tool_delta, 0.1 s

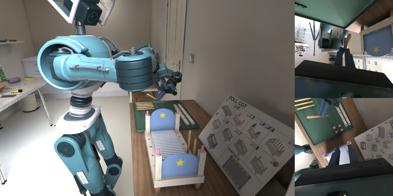R 73 240 786, 40 83 40, 92 -36 -17, 25. L 65 380 1000, -66 55 -52, 49 -21 -84, 8. Base. Camera 1352, 0 35 94, 100 0 0

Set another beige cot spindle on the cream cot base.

R538482489492510501500 L482546496489487495492
